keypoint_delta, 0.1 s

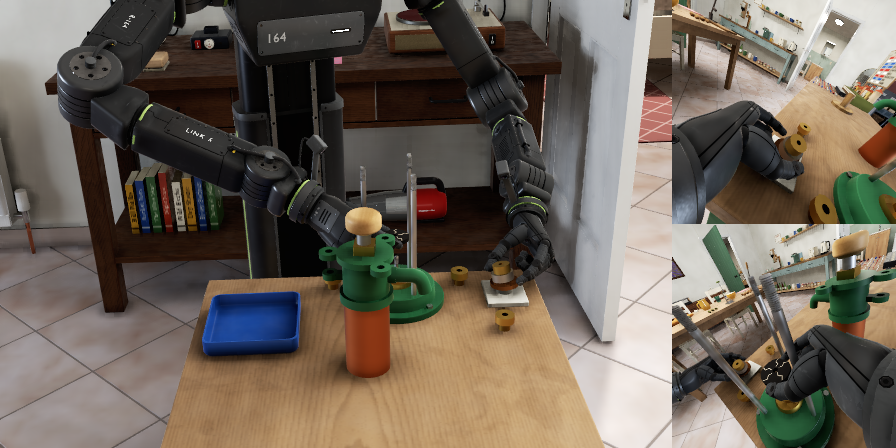R 54 543 1091, 80 53 26, 31 0 -95, 22, tips 12 15 105, 12 62 105, 5 38 53, -9 36 47, -18 35 43. L 227 612 1100, -69 41 -60, -65 0 76, 29, tips 13 -11 105, 13 -67 106, 5 -37 56, -9 -35 49, -18 -34 44. Base. Camera 649, -2 43 90, 100 4 0

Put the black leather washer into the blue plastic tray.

R493457497504500487495500516t501515497i502485497m500500500r500500500l500500500 L495498497504520510511519502t500504500i500497500m500500505r500501503l501501504 B500500500
